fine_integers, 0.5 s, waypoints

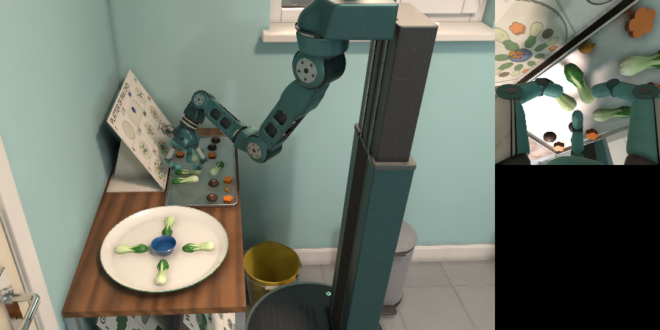R 452 -260 34, 0 0 -100, -89 -45 0, 48, tips 0 -33 136, 28 16 136, -28 16 136. Base. Camera 300 1148 935, -3 -84 -54, -100 3 1
45246,-25979,3367,-26730,16467,54,4805,0,-3261,13596,2768,1598,13625,-2807,1620,13611,0,0,0

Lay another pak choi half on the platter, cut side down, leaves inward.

45197,-26438,464,-26688,16551,55,4816,0,-3277,13598,2782,1591,13617,-2821,1613,13603,-1,0,2
